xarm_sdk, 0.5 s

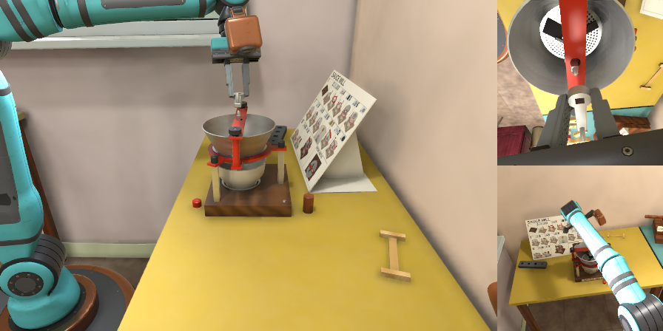R 443 -442 275, -30 -27 -91, 68 -73 0, 25. Base. Camera -187 -900 455, 74 51 -43, 56 -83 -2
arm.set_servo_cartesian([443.2, -441.8, 274.7, -179.7, 23.9, 43.1])
arm.set_gripper_position(191)
base.move(0.0, 0.0, 0.0)

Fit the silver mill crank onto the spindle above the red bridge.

arm.set_servo_cartesian([444.9, -439.7, 257.1, -179.6, 23.8, 41.9])
arm.set_gripper_position(0)
